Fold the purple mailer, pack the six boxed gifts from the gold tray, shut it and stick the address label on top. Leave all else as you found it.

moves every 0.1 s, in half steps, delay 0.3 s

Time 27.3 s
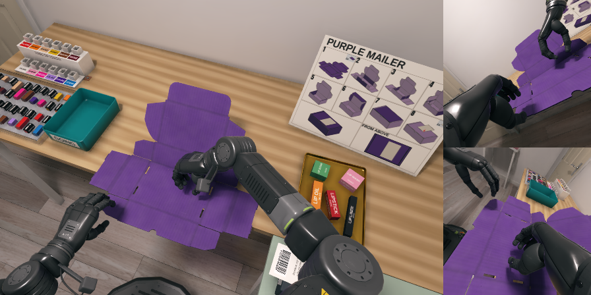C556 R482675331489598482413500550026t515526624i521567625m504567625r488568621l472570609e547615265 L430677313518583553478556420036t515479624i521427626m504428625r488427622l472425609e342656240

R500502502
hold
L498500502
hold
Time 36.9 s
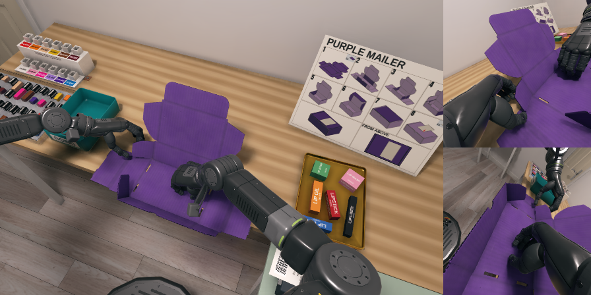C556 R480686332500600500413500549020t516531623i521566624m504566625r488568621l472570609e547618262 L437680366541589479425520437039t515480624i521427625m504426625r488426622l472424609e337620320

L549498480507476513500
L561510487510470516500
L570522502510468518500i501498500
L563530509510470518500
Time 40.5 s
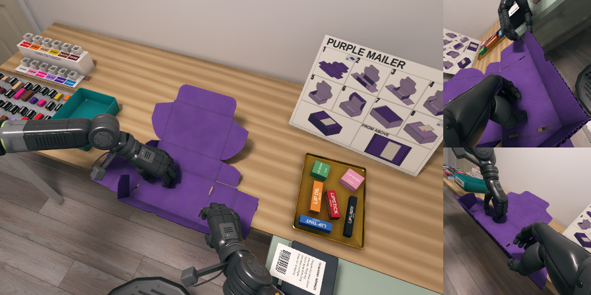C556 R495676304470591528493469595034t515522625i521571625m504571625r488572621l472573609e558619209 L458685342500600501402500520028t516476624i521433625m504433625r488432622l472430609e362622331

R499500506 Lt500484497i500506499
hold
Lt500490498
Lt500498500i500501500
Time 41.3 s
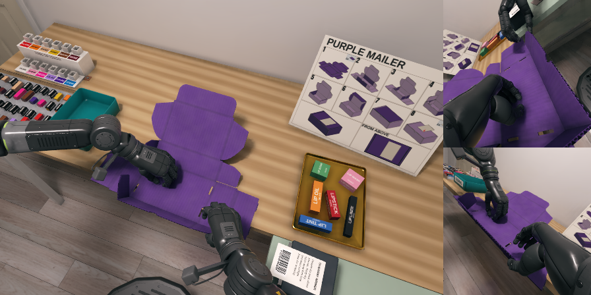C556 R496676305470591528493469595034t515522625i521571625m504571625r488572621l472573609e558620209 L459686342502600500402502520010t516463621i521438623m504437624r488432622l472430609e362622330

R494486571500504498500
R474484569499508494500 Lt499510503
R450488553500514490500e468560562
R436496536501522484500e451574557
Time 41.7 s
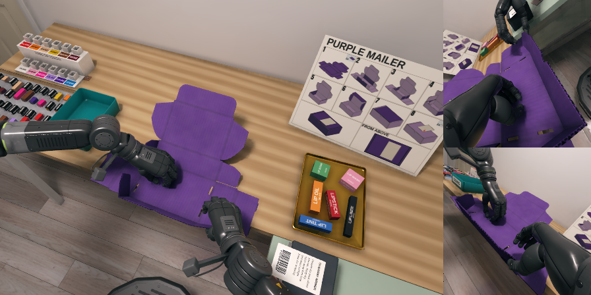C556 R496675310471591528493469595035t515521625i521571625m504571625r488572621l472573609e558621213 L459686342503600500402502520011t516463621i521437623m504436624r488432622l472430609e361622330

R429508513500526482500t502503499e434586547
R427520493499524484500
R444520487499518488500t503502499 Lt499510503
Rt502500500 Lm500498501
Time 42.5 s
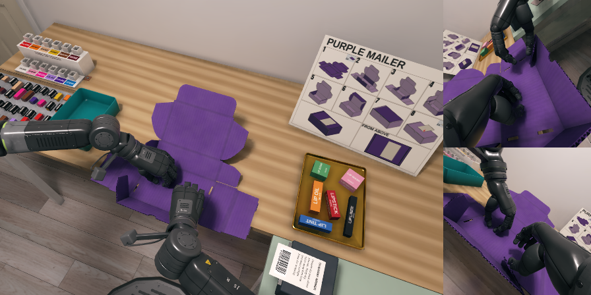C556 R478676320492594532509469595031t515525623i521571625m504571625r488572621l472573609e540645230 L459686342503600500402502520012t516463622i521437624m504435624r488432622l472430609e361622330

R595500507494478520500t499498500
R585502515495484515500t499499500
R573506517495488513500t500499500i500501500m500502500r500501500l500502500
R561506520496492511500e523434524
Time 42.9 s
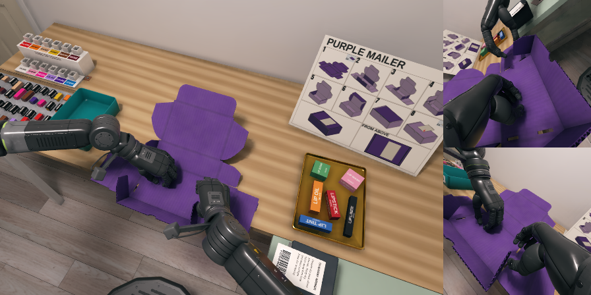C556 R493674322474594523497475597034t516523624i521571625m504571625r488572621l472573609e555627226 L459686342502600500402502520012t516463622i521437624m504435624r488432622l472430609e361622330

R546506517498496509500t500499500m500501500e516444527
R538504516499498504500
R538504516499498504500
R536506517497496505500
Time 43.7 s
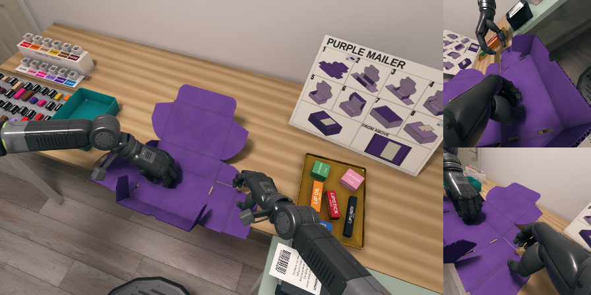C556 R517676328459590516489478597037t515521624i521573625m504573625r488573621l472576609e563606231 L459686342502600500402502520012t516463622i521437624m504435624r488432622l472430609e361622330

R518532557478490490500
R496524548481492490500
R478512533490496492500
R464504524
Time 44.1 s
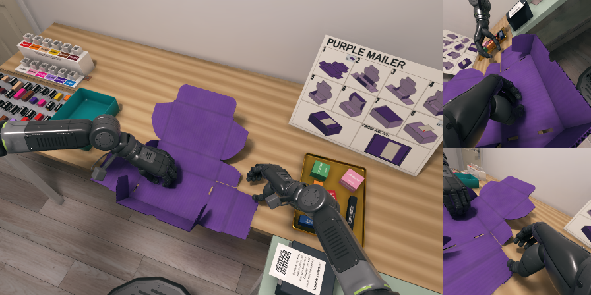C556 R528681336456590506483485597039t515520624i521573625m504574625r488574621l472576609e559614238 L459686342502600501402502520012t516463622i521437624m504435624r488432622l472430609e361622330

R454498514500502500500
R454486497505506505500
R459476480510510508500e520482467
R453470471514516507500
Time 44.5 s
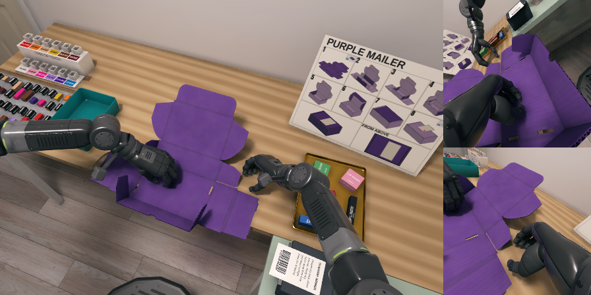C556 R524685343461592496478495597039t515520624i521573625m504574625r488574621l472576609e555615250 L459686342502600500402502520012t516463622i521437624m504435624r488432622l472430609e361622330

R445470473515518503500
R452478486510516500500e512466491
R460486496506510499500e504488499
R465492501504508497500i500500501e497516495
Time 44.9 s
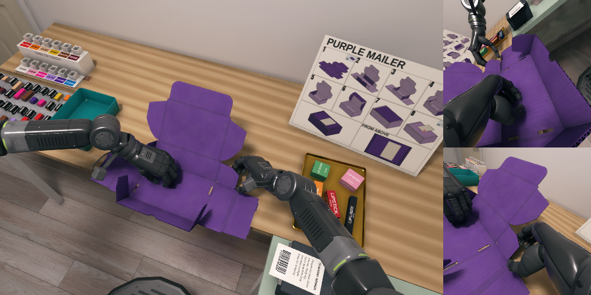C556 R515680340457590505486488598039t515520624i521574625m504574625r488574621l472576609e558611245 L459686342502600500402502520012t516463622i521437624m504435624r488432622l472430609e361622330

R466492503503510495500i501501501e492536489
R466492505503510495500t499501500i501502501e489546486
R456498513500514492500i502503500e476566495
R442504525497522486500t497503500
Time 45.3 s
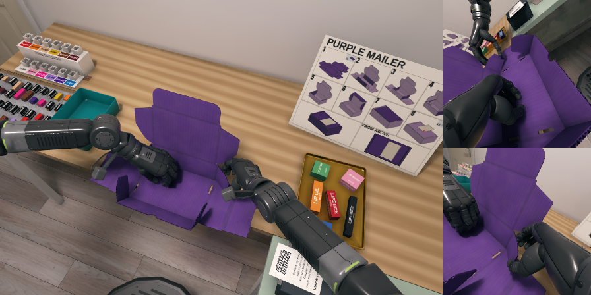C556 R507677338459590515495482598039t516519624i520572625m504574625r488574621l472576609e560608243 L459686342502600500402502520012t517463622i521437624m504435624r488432622l472430609e361622330

R438516536496528480500t499502500i502501500
R444530544495528478500m501500500
R467532536494522483500i502501500
R487518517
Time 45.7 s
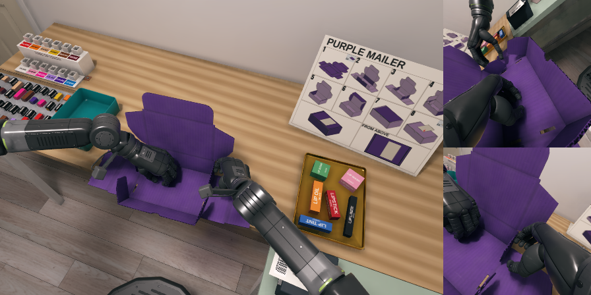C556 R500677340467593520507482598040t515519624i520575625m503574625r488574621l472576609e555621242 L458686343501600501402501520015t515466622i520437624m504435624r488432622l472430609e361622331

R512492491500496500500t500499500
R531462465502482508500
R531442453499472506500i499500500
R507434454494468499500
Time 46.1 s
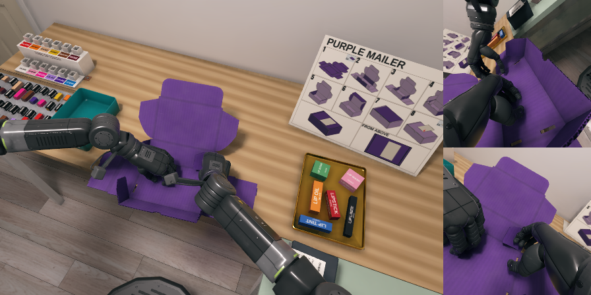C556 R492682346481596521519483597039t515520624i522574625m504574625r488574621l472576609e546631250 L458686343502600501402501520015t515465622i520436624m504434624r488432622l472430609e361622331

R491436467492466491500i499499500
R489442478492466489500i499500500m500501500r500501500l500502500
R496460489491464494500
R502480500491464498500e510454518
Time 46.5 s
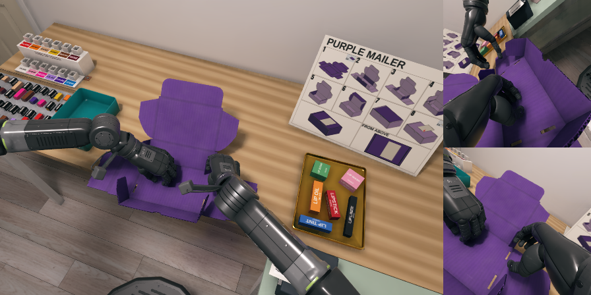C556 R496671337475595517502483599040t515519624i522575625m504574625r488574621l472576609e555620243 L458686343501600501402501520015t515466622i520437624m504434624r488432622l472430609e361622331

R506490507492464502500t500499500i500501500m500501500r500501500
R506492509492464502500
R506494511494464501500t500498500i500502500m500501500r500502500l500501500
R506496511494462501500t501499500i500501500r500501500
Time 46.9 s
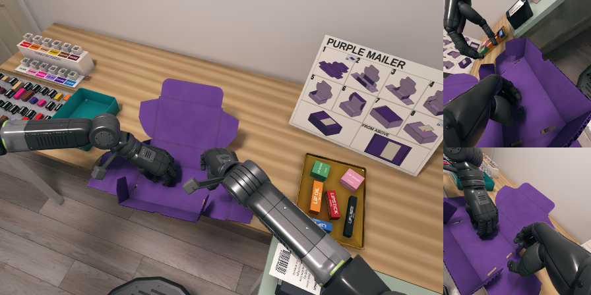C556 R495663334477597505476489596040t515519624i521574625m504575625r488575621l472577609e559609246 L458686343501600501402501520015t515466622i520436624m504434624r488432622l472430609e362622331

R509496512494462501500t501498500i500502500m500502500r500502500l500502500
R507496513494464501500t500499500i500500501m500501500r500500501l500501500
R507498513494464501500t500498500i500502500m500502500r500502500l500502500
R509498512494464499500t500499500i501500500m500501500r500501500l501500500
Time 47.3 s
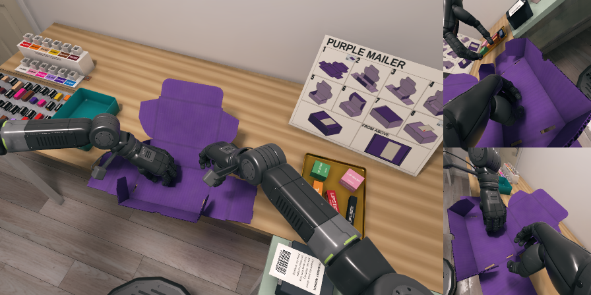C556 R497662335477597494451494587043t515518624i521576625m504576625r488577621l472578609e558606251 L458686343501600501402501520015t515466622i520437624m504434624r488432622l472430609e361622331

R509498512494464499500t500498500i500502500m500502500r500502500l501502500
R509498512494464501500t500499500i500501500m500500499r499500500l501500500e473498549
R509498512494464501500t500498500i500502500m500502500r500502500l500502500
R509498512494464499500t500499500i500500499m500500501r500500499l499500500
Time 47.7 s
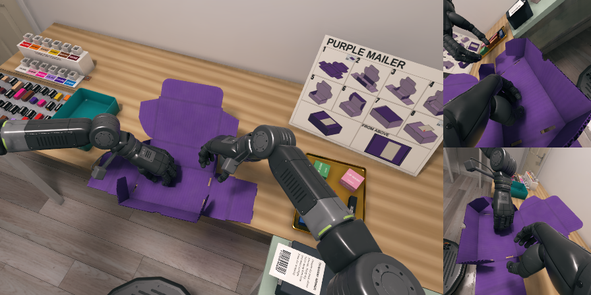C556 R499661337479596483429497571046t515517624i521577625m504578625r488578622l472580609e554608258 L458686343501600501402501520015t515466622i520437624m504434624r488432622l472430609e361622331

R509498512494464499500t500498500i500502500m500502501r500502500l500502500
R509496514494464501500m500501500l500502500
R506498509494474501500
R501500504498488498500t500499500
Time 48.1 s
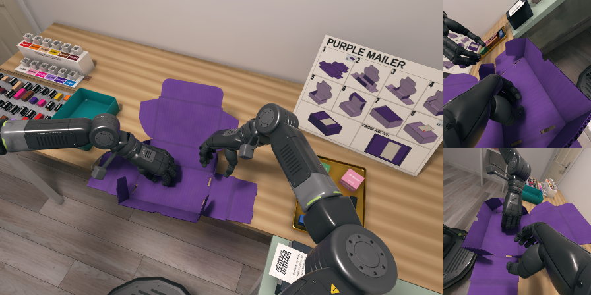C556 R501661339484595474413499549049t515515624i521579625m504579625r487579621l473581609e547608268 L458686343501600501402501520015t515466622i520436624m504434624r488432622l472430609e361622331

R500500500500496498500
R500498500
hold
R498514511502496500500
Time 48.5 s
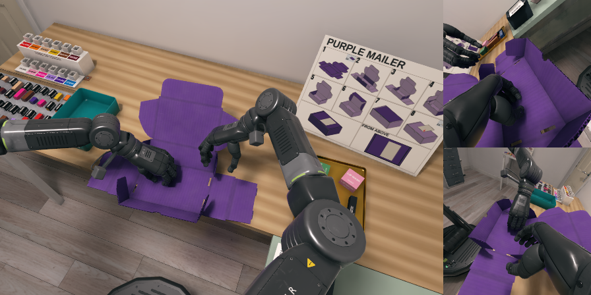C556 R502661341489594468405500532051t515514624i521580626m504580625r487580622l473583609e540607277 L458686343501600501402501520015t515466622i520436624m504434624r488432622l472430609e362622331

R493540524508488498500
R489556533512480498500
R489560535511478496500t500501500i500499500m500499500r500499500
R489544525509488496500t500505500i500495500m500495500r500495500l500496500
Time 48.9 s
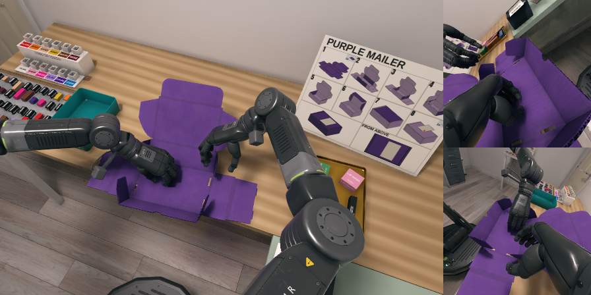C556 R502661342490595469405500530052t515513624i521580626m504580625r487580622l473583609e539607278 L458686343501600501402501520015t515466622i520436624m504434624r488432622l472430609e361622331

R490520512506502499500t500506500i500494500m500494500r500494500l500495500
R493502504502510500500t500510500i500490500m500490500r500490500l500490500
R494500501500510500500t500503500i500498500m500499500r500494500
R494500501500508500500t501510498i500494499m500497499r500494500l500493500
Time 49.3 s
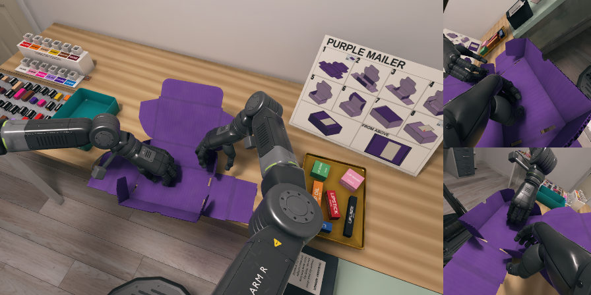C556 R500673349495597475402500518049t515515624i521579626m504579625r487579622l473582609e528612285 L458686343501600501402501520015t515466622i520436624m504434624r488432622l472430609e362622331

R494500501500508500500t500502500i500496500m500496500l500498500
R496498501t500507500i500490500m500489500r500495500l500494500
Rt500508501i500490500m500489500r500495500
Rt500506499i500496499m500499499r500495500l500494500
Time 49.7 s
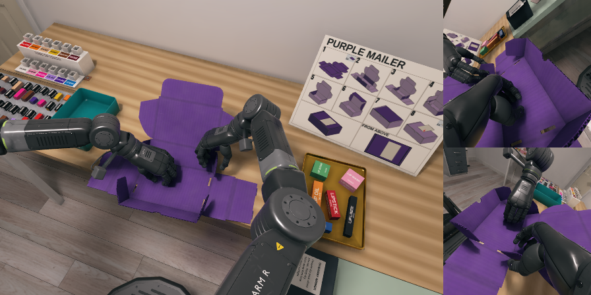C556 R498674349494597476403500524035t515522624i521572625m504573625r487570622l472572609e530612284 L458686343501600501402501520015t515466622i520436624m504434624r488432622l472430609e361622331

Rt501517495i499491497m500497498r500493500l500493500
Rt502520493i499490497m500495498r500493500l500492500
Rt502523491i499487496m500492498
hold
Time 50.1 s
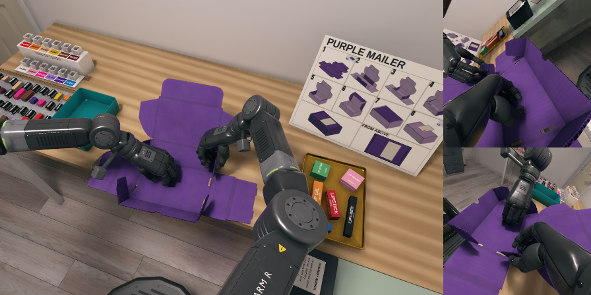C556 R498673349493597476404500526016t515531624i521561625m504562625r487564622l472567609e530613283 L458686343501600501402501520015t515466622i520436624m504434624r488432622l472430609e361622331

Ri500489496m500496499r500498500l500498500
R494502493507504496500t502514494i500488495e526496480
R486506482519512492500i500487495m501496499r500497500l500498500e559500449
R480510474529516490500t501515494e570504432
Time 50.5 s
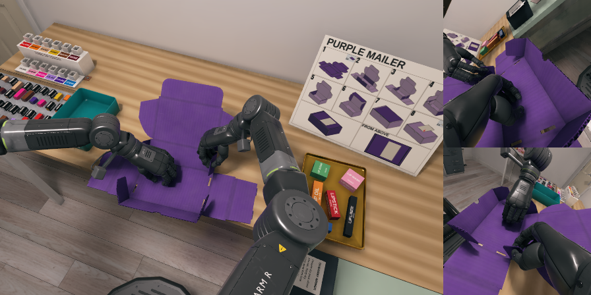C556 R498673349493597476404500526000t516544620i520557624m504558623r487558622l472559609e530613283 L458686343501600501402501520015t515466622i520436624m504434624r488432622l472430609e361622331

R478514472532518489500i499486495m500496499
R478518474532518487500t501516493l500499500
R477522478530518486500i499485494m500496499r500498500l500499500
R477526480530518486500
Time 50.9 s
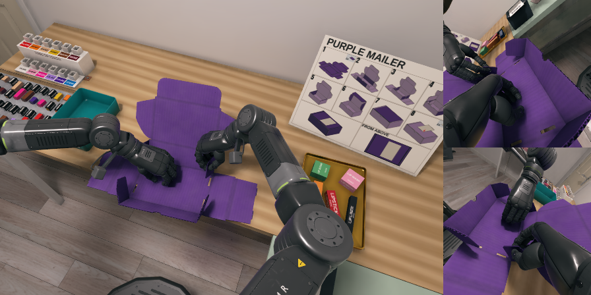C556 R495674347497599489406501533000t517544621i521556624m505556623r487556622l472557609e540612275 L458686343501600501402501520015t515466622i520436624m504434624r488432622l472430609e362622331

R481528486529518484500
R481532490524512487500
R488542492511506496500t500517492i498484493r501499500
R493544497i498483493m500498500l496502501
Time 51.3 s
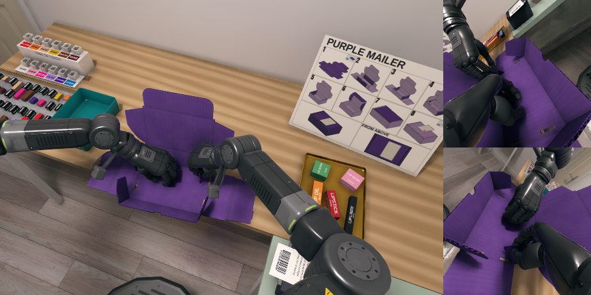C556 R491678343507599513411501546000t517544621i522557625m504555623r487554622l473556609e549612264 L458686343501600501402501520015t515466622i520436624m504434624r488432622l472430609e362622331

R498538500t501518492i498486495m500497499l496502501
hold
hold
hold
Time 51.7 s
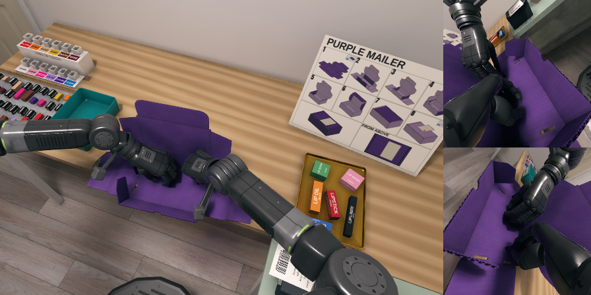C556 R489681342513596526415497552000t516544621i521557625m504554623r488553622l478552608e550615260 L458686342501600502402501520016t514466622i520436624m504434624r488432622l472430609e362622331

hold
L486484501496488503500
L481442506496476503500
L479420515499468494500t501504501
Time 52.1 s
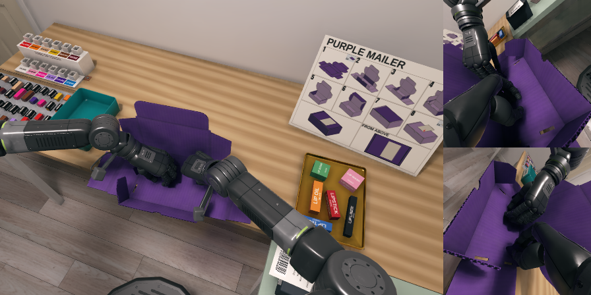C556 R489681342513596527414497552000t516544621i519557625m504554623r488553622l478552608e550615260 L458686342501600502402501520016t513466622i520436624m504434624r488432622l472430609e362622331

L472432514498466490500t500503500i500498501m500498501r500499500l500499500
L468450511496464489500t500503500r500498500
L466462511495464487500i500498500m500498500e441484482
L463468510497464486500t500502500i500498500m500498500r500498500l501498500
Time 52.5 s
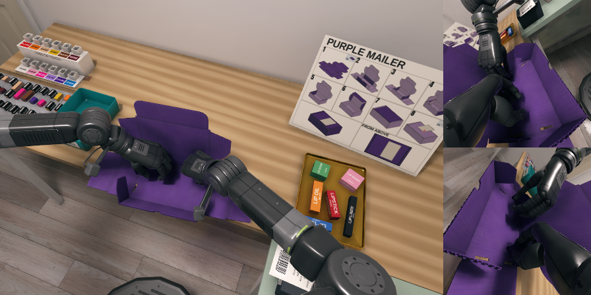C556 R489681342512596527414497552000t515544621i519558625m504554623r488553622l478552608e550615260 L455676343501600500400501505024t515473625i521433625m504433625r488432622l472430609e355618331

L463470510497464486500
L461476510497464486500t500502500i500498500m500498500r500498500l500498500
L457484509499462486500t500502500m500498500
L456492505503464487500l500499500
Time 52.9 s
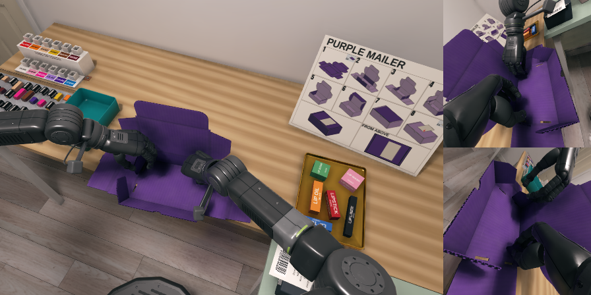C556 R489681342513596526414497552000t515544621i519558625m504554623r488553622l478552608e550615260 L448667344511599500403511478030t515475625i521431625m504431625r488430622l472428609e343614327

L453498502506464489500i500499500l500499500
L451504500508464490500t500501500
L449508501508462490500r500499500l500499500
L449508501508462490500
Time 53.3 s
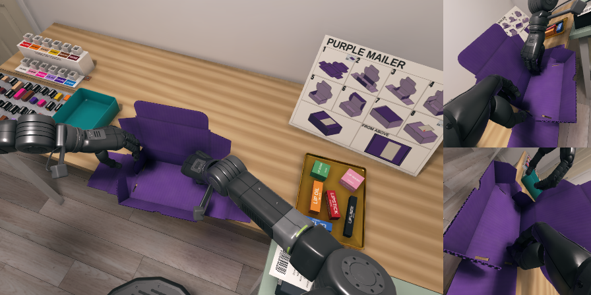C556 R489681342513596526414497552000t515544621i519558625m504554623r488553622l478552608e550615260 L439662345521598505414521453034t515477625i521429625m504429625r488428622l472427609e331615318

L449510501511464492500
L451512500511464492500
L455514499508462490500t500501500i500499500m500499500
L458516496509462492500
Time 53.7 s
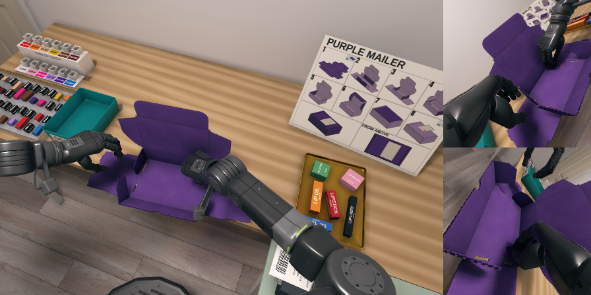C556 R489681342513596526414497552000t515544621i519558625m504554623r488553622l478552608e550615260 L428663345525595517432530433035t515478624i521428625m504428626r488427622l472426609e321618308

L466518493511464496500e496528470
L472520494514464497500e507540474
L476520493512464499500e517550474
L480522492512462499500e525558472
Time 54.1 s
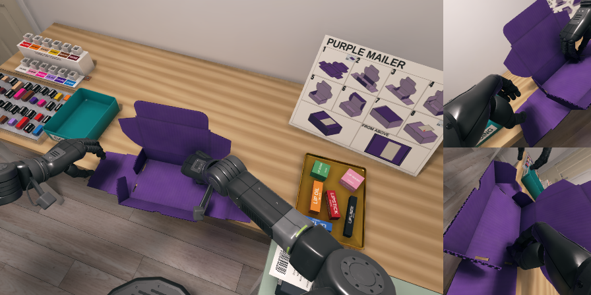C556 R489681342513596526414497552000t515544621i519558625m504554623r488553622l478552608e550615260 L417665344525592531455539420036t515479624i521428625m504428626r488427622l472425609e317621298

L480524492513462501500
L481526490513462501500
L483526489511462502500
L483528489511462502500
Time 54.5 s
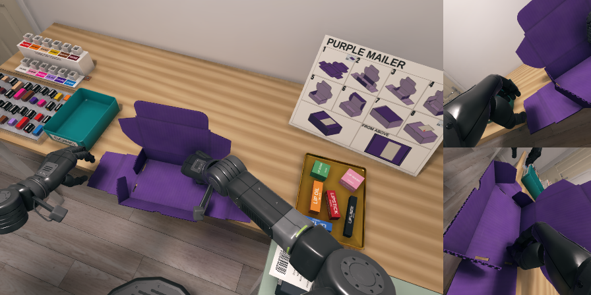C556 R489681342513596526414497552000t515544621i519558625m504554623r488553622l478552608e550615260 L411669342516588546479548415036t515479624i521428625m504427626r488427622l472425609e319631292

L484528491513464501500
L488530492513464501500
L491534496515464503500e554548474
L498546498518466506500e561550471
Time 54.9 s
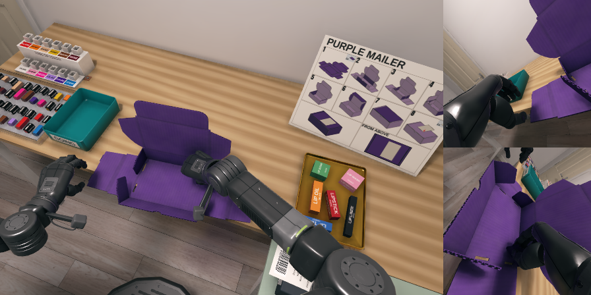C556 R489681342513596526414497552000t515544621i519558625m504554623r488553622l478552608e550615260 L406674340501583556502556417036t515479624i521427625m504427626r488427622l472425609e327644285

L504556501520470510500e568552455
R502528500491500498500 L513550512519478510500e565544451
L517536523512486508500e557532468
L518516539505492503500e542518495
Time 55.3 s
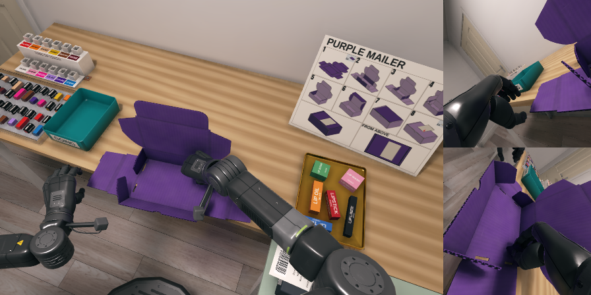C556 R489681342513596526414497552000t515544621i519558625m504554623r488553622l478552608e550615260 L403682338484576563522565427037t515479624i521427625m504427626r488427622l472425609e339654279

L518500545
L515474534500502500500
L512450516r500499500l500499500
L513426503498506498500t501500500
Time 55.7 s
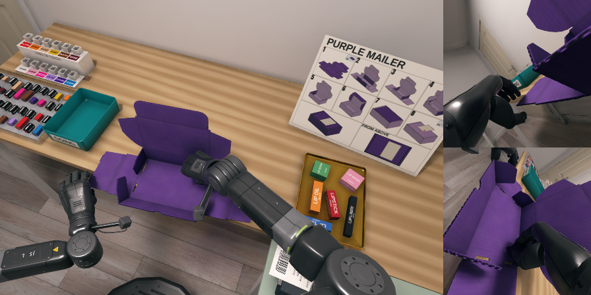C556 R489681342513596526414497552000t515544621i519558625m504554623r488553622l478552608e550615260 L406689342472568568526573437037t515479624i521427625m504427626r488427622l472425609e351662273

L520416498496510499500t501500500i500499500m500499500l500498500e494494518
L532416495496512499500l500499500e506498521
L546424494495512497500t502500500i500498500m500498500r500499500l500499500e525504519
L563440491493514497500l500499500e545510511
